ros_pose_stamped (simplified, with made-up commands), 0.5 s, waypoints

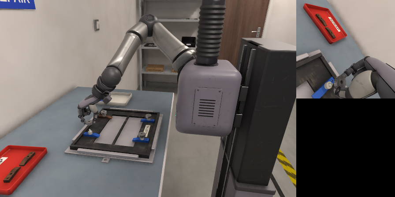R 457 -35 72, 0 0 -100, 99 16 0, 11, tips 12 22 104, 14 53 105, 6 38 53, -9 36 48. Base. Camera 124 589 458, 15 -91 -40, -99 -16 0
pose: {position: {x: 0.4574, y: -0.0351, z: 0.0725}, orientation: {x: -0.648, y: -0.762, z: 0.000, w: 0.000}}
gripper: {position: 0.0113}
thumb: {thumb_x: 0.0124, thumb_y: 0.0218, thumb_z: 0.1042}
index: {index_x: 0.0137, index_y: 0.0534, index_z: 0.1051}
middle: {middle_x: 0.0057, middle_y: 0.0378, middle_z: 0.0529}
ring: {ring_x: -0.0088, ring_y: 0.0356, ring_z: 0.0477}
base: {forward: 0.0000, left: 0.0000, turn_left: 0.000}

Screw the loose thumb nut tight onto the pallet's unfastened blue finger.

pose: {position: {x: 0.4594, y: -0.0348, z: 0.0625}, orientation: {x: -0.648, y: -0.762, z: -0.001, w: 0.000}}
gripper: {position: 0.0000}
thumb: {thumb_x: 0.0145, thumb_y: 0.0386, thumb_z: 0.0994}
index: {index_x: 0.0155, index_y: 0.0384, index_z: 0.0998}
middle: {middle_x: 0.0057, middle_y: 0.0373, middle_z: 0.0535}
ring: {ring_x: -0.0088, ring_y: 0.0366, ring_z: 0.0467}
base: {forward: 0.0000, left: 0.0001, turn_left: 0.000}
